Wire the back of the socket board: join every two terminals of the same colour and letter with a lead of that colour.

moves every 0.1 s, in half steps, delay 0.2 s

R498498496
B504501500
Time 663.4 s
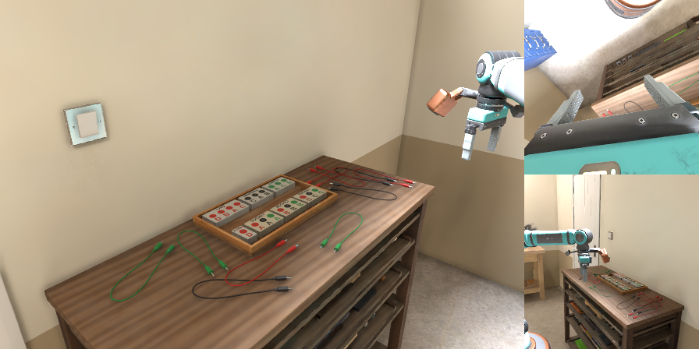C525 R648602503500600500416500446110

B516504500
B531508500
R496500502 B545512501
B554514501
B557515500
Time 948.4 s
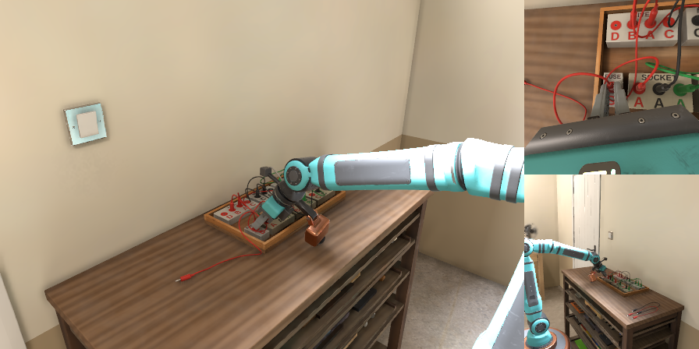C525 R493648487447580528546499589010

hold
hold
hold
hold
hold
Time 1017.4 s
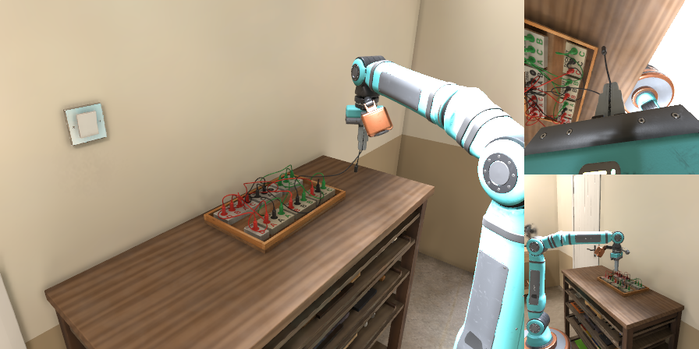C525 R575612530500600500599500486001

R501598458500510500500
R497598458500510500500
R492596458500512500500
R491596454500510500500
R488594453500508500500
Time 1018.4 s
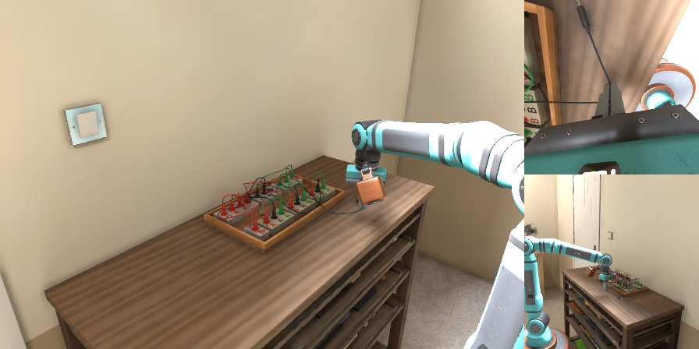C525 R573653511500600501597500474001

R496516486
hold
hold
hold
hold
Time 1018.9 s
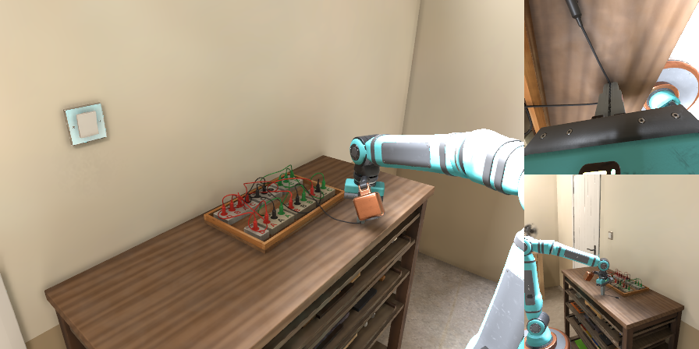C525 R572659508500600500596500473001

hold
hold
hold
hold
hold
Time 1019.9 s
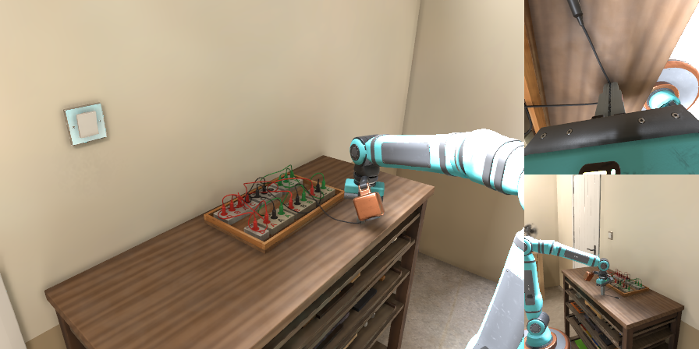C525 R572659508500600500596500473001

hold
hold
hold
hold
R501498497500500500523
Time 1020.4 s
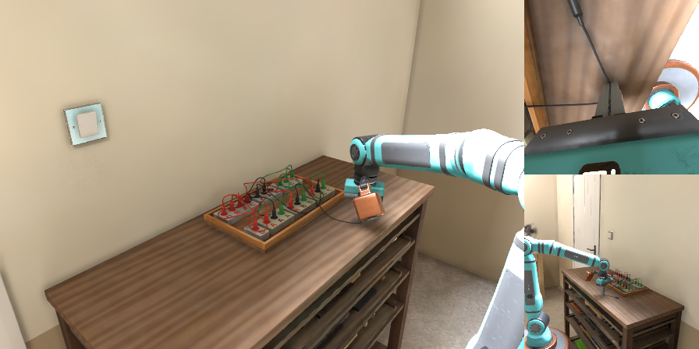C525 R572659508500600500596500473001

hold
hold
hold
R500490500
R500468500
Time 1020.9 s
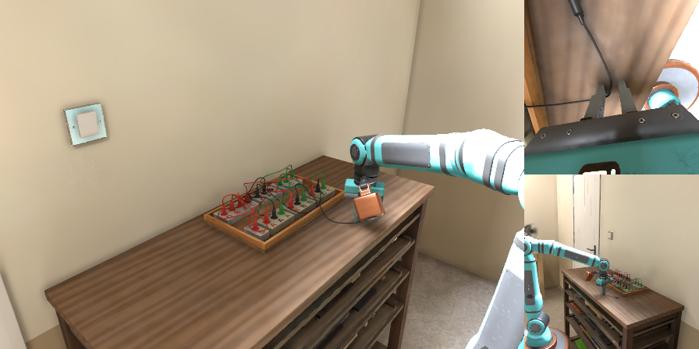C525 R572659508500600500596500473024

R499446498
R501436497
R501442497
R501462497
hold
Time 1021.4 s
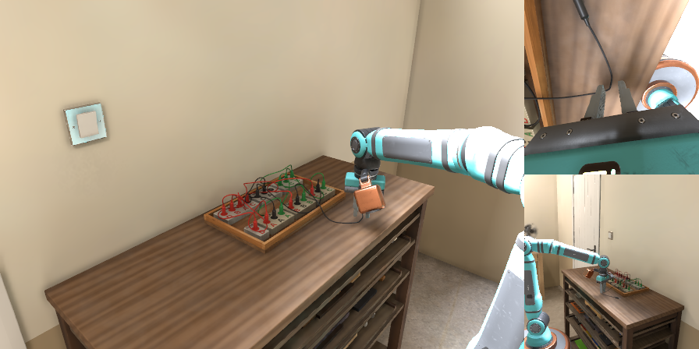C525 R572649508500600500596500473024

hold
hold
R502484499507506501500
R503470501512518502500
R508458503520538502500
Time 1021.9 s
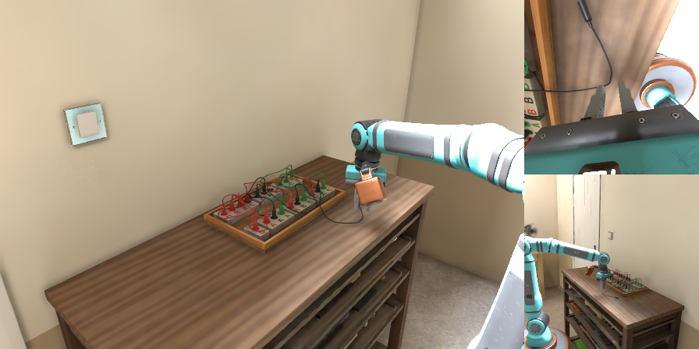C525 R572647508500600500596500472024

R512458508525558502500
R519468514528574503500
R521482519526582504500
R519494524525584507500
R516500528526584510500
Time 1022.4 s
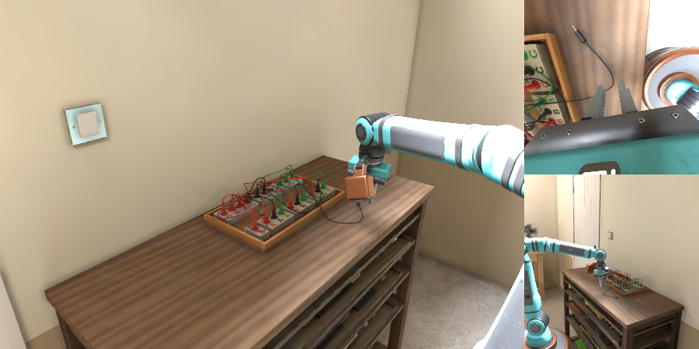C525 R575640510503598518572510432024

R512500528528582514500
R511498526530582518500
R509496525528582520500
R507498525530580524500
R504498524529578527500
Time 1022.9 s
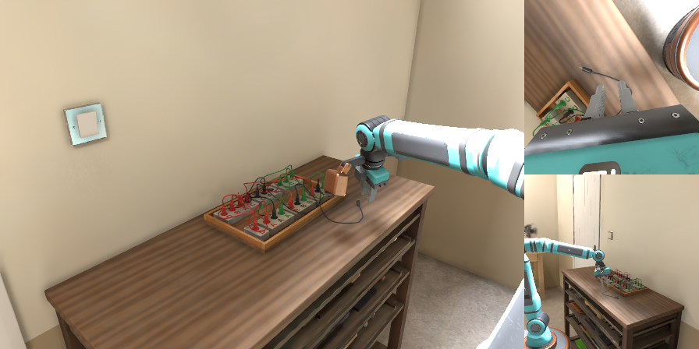C525 R578640517508594534519532407024

R504500524530578528500
R504498524531576532500
R502500525531576537500
R502498525532574538500
R502500525531572541500
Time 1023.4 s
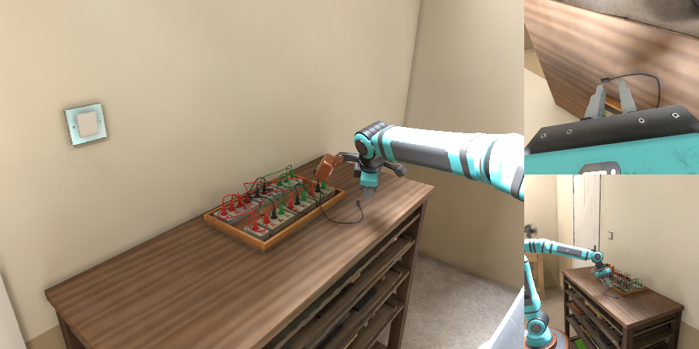C525 R578640522511587548458548423024

R501498528530570544500
R501498528532568547500
R499498529530566550500
R498500529529566553500
R495502535528564553500
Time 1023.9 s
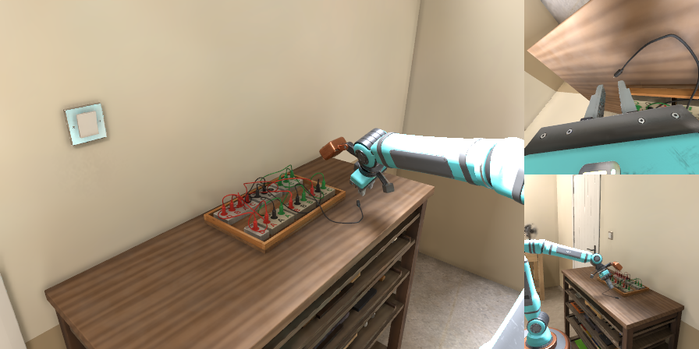C525 R578641528511580559417540461024

R494506537526560554500
R493514534522552550500
R494524527516544541500
R496528517510530528500
R498528510505518515500
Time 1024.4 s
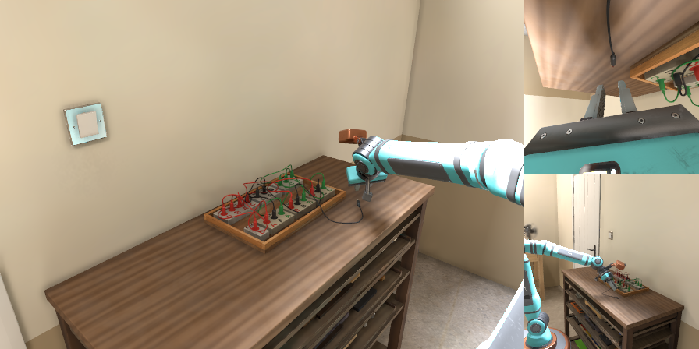C525 R577644536510572568400506508024

R500518504501508508500
hold
hold
R501498497
hold
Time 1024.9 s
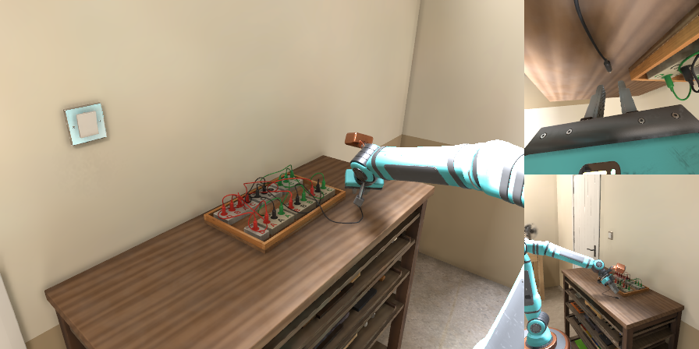C525 R577647537509572568401500514024

hold
R501512497508500499500
R501528497514502498500
R501544497523502497500
R499546498524502496500
R498540496523500497500
R498528496514500498500
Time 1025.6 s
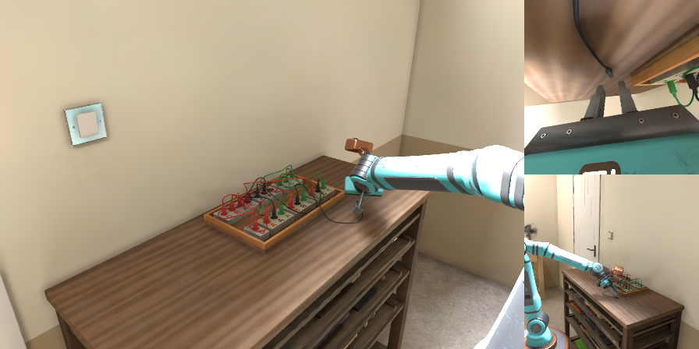C525 R577654537512563577401500515024

R501514497508500499500
R501506497
hold
hold
hold
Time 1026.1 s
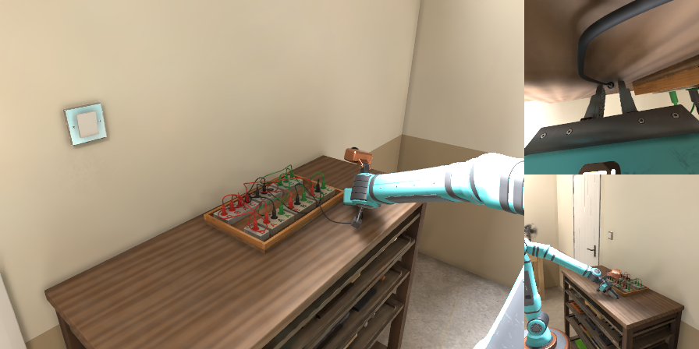C525 R577657536512559580401500515024

R500496500500500500476
hold
hold
hold
R501494497
R499476498503502503500
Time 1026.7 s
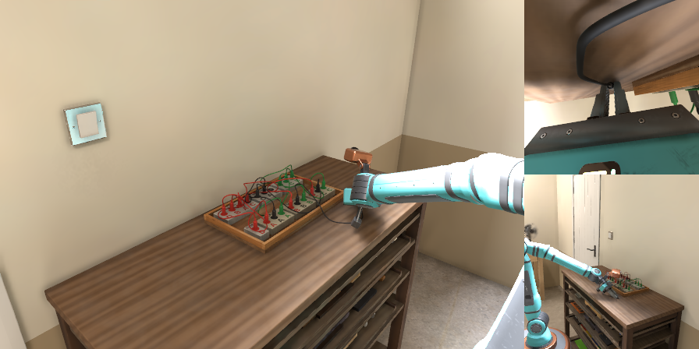C525 R577657537512559580401500515010

R494450501505504507500
R481410506504516518500
R464380512498528529500
R449366518484544539500
R439372520471550548500
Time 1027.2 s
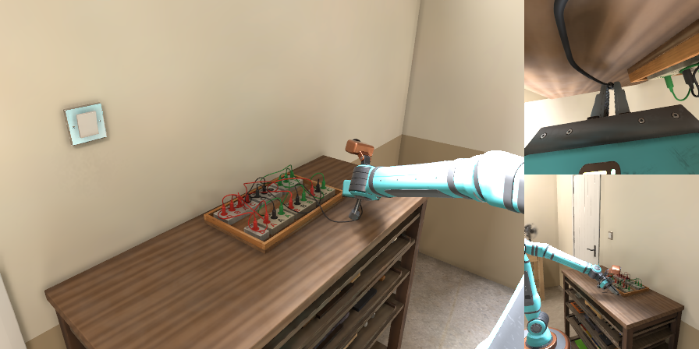C525 R574645538513559580403492522010

R432392523457552551500
R425412524447548554500
R417434525440540552500
R412452528434532553500
R408470529429522553500
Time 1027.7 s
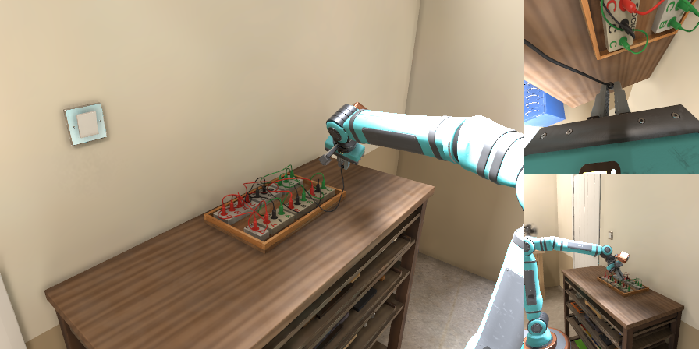C525 R558622543510587548427473563010

R407484532427516552500
R404492535425508552500
R400496537425500552500
R391498541427492552500
R384500544430484550500
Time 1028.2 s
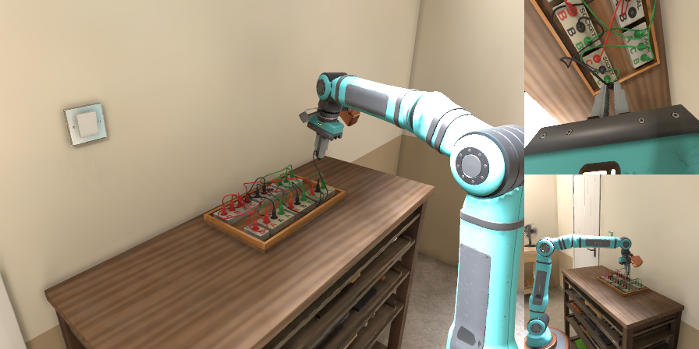C525 R539619549480598502441486580010

R386504543444480542500
R395508539460482533500
R424514526476488519500
R452518514487492510500
R478514505
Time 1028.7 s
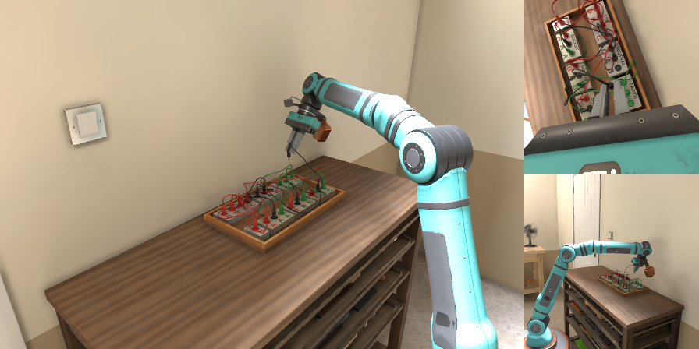C525 R515621558457582462433500574010

hold
hold
hold
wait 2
R499498498
R499500498
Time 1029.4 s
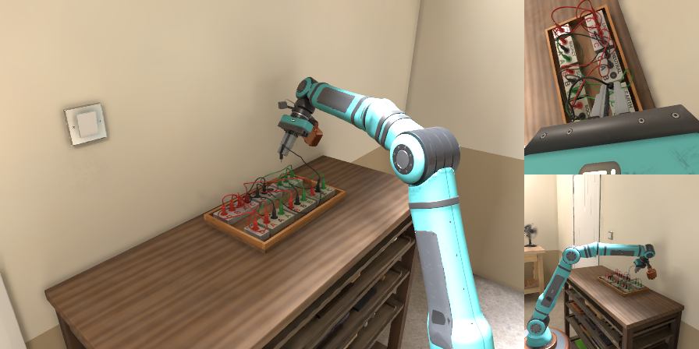C525 R514622559457581460432500574010

hold
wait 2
R490502487
R476510475
R457526457
R449542448498502501500
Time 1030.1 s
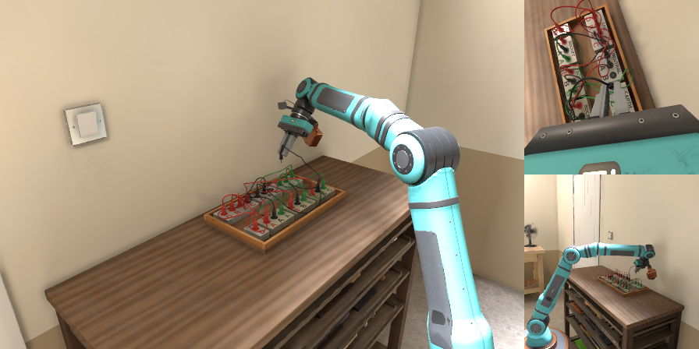C525 R513623558457581460432500574010

R457564456
R472578471
R490578487
R498564496
R501542497
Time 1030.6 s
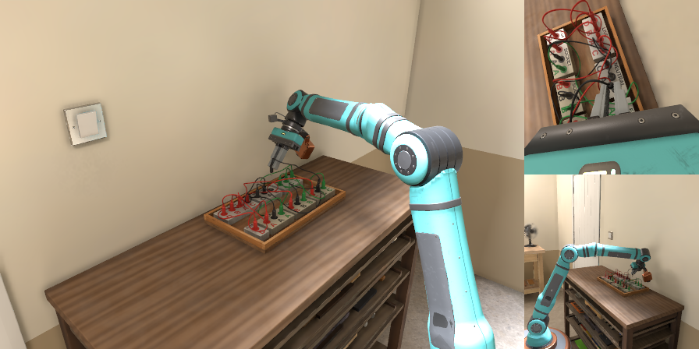C525 R505635550456580460433500574010

R501526497
R499518498
R501516497
R501518497
R501520497
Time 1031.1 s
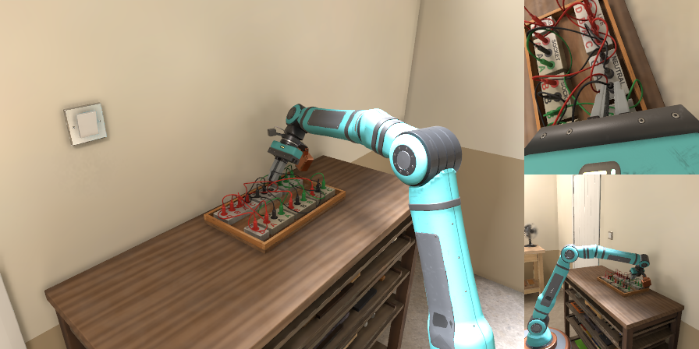C525 R504644550456580460433500574010

R501524497
R501526497
R501524497
hold
R501508497
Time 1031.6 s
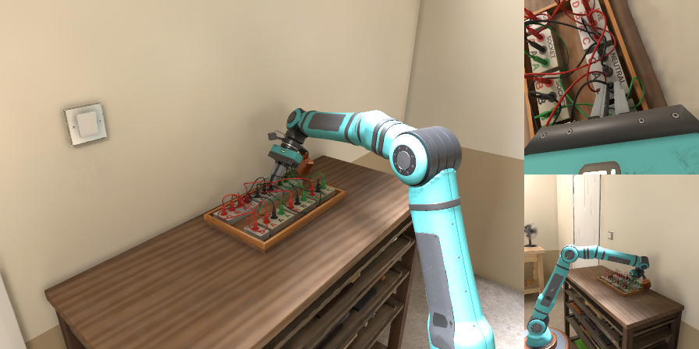C525 R504647550455580460433500574010

R499502498
R499498498
R501496497
hold
R501496497
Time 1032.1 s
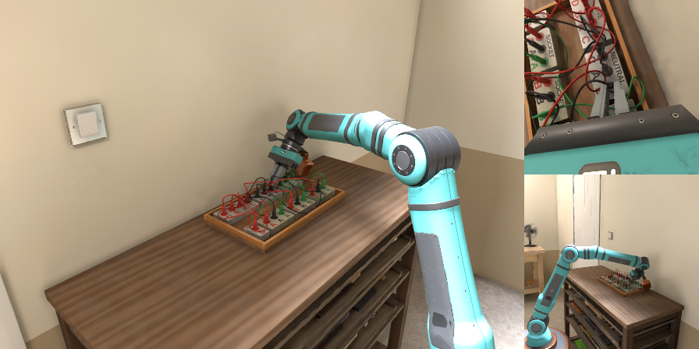C525 R504647550456580459433501574010

hold
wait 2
R501496497502500499510
R501496497502500499507
hold
hold
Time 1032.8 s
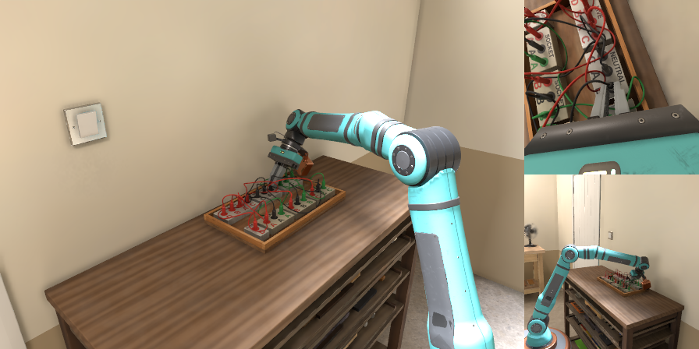C525 R505647550456580460433500574017

R500494500
R506482504503500501500
R516462511505502502500
R531428521512504502500
R542398521514506498500
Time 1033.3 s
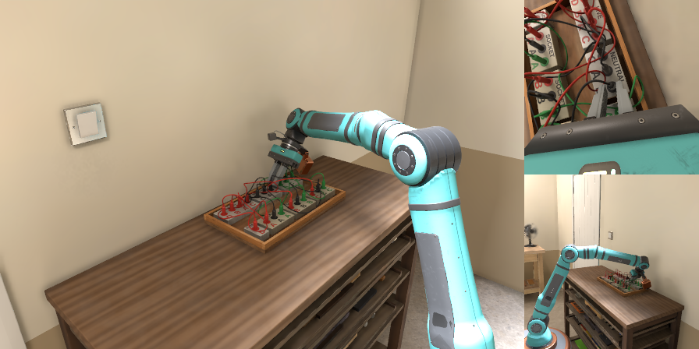C525 R506644552455581462433498575017

R548386486510502483500
R545390439504498470500
R537396401502496469500
R531404391504496479500
R527412401508498492500
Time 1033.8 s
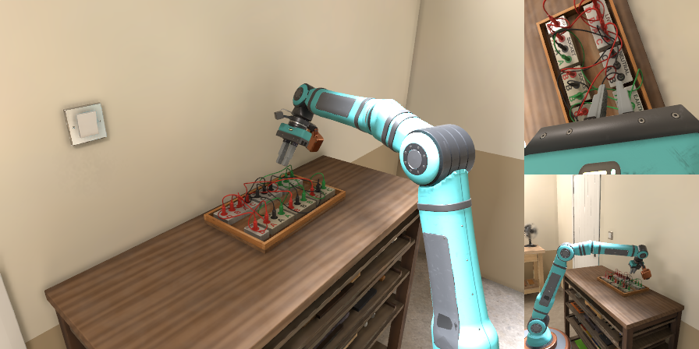C525 R515622544467588467434503575017

R520424421508498499500
R514444446505498502500
R509460466503498503500
hold
R502488490
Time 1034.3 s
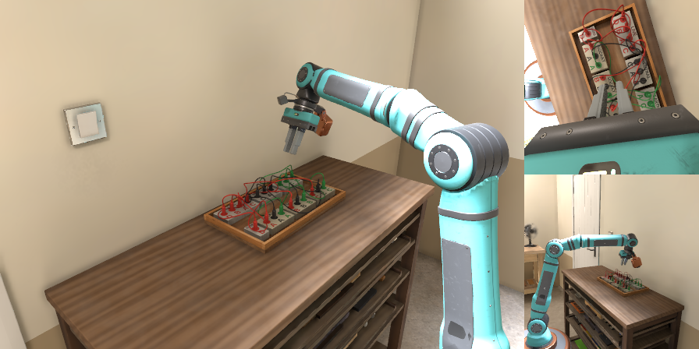C525 R519609530468590471433501574017

hold
hold
hold
hold
hold
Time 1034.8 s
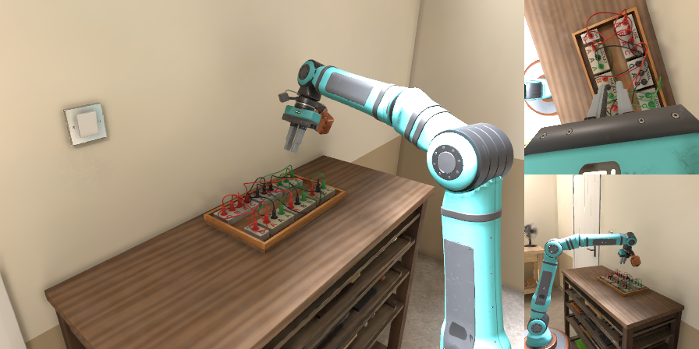C525 R519608530468590471433500574017

hold
hold
hold
hold
hold
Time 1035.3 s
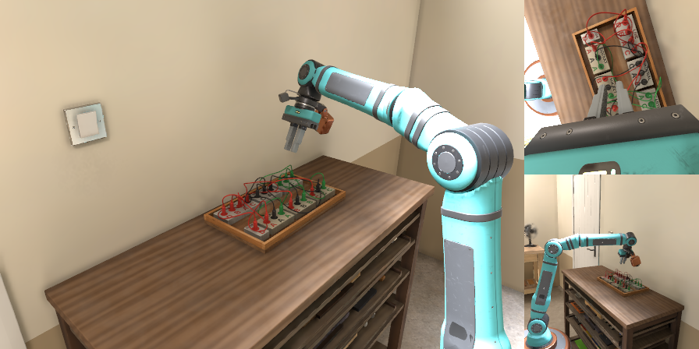C525 R519608530468590471433500574017

done
